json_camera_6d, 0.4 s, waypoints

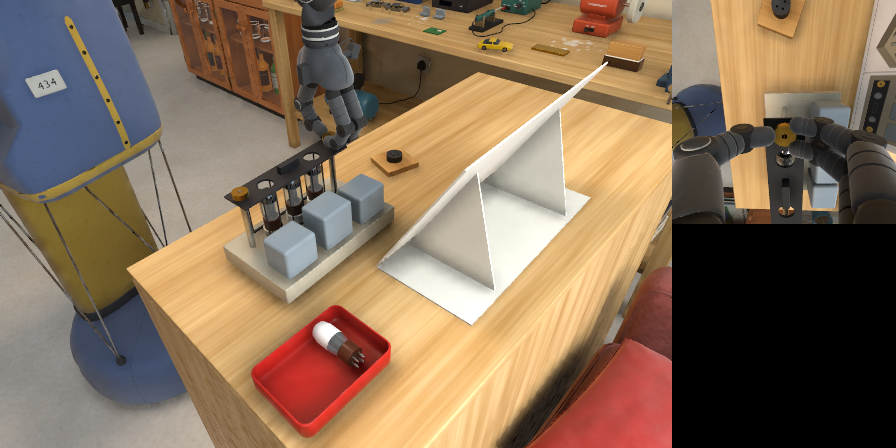R -12 -157 878, 7 77 64, 67 44 -60, 15, tips 0 -22 158, 15 16 160, -15 16 160. Camera 593, -7 -77 -63
{"arm": {"position": [-0.012, -0.157, 0.878], "rotation": [0.739, -0.468, 0.484, 0.670, 0.438, -0.599], "gripper": 0.015, "thumb": [0.000, -0.022, 0.158], "index": [0.015, 0.016, 0.160], "middle": [-0.015, 0.016, 0.160]}}

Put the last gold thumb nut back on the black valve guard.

{"arm": {"position": [-0.011, -0.154, 0.879], "rotation": [0.745, -0.465, 0.478, 0.664, 0.443, -0.603], "gripper": 0.000, "thumb": [0.000, -0.018, 0.156], "index": [0.015, 0.012, 0.159], "middle": [-0.015, 0.012, 0.158]}}
